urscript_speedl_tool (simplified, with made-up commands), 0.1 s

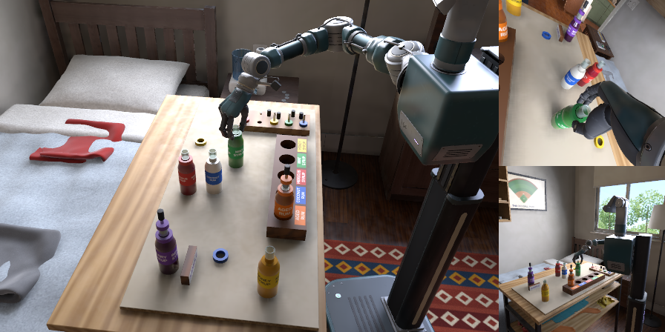R -31 789 1148, 0 100 0, -69 0 -72, 35, tips 15 22 124, 23 72 125, 6 73 125, -10 43 56, -22 41 51. Base. Camera 934, 1 63 78, 100 -2 0

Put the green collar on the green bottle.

speedl(in_tool([0.000, 0.000, 0.000, 0.00, 0.00, 0.00]), a=5)
rq_move(202)
set_thumb([-0.007, -0.027, 0.009])
set_index([0.005, 0.016, 0.001])
set_middle([0.002, 0.023, 0.010])
set_ring([0.000, 0.000, 0.000])
set_little([0.000, 0.000, 0.000])
set_base([0.000, 0.000, 0.00])
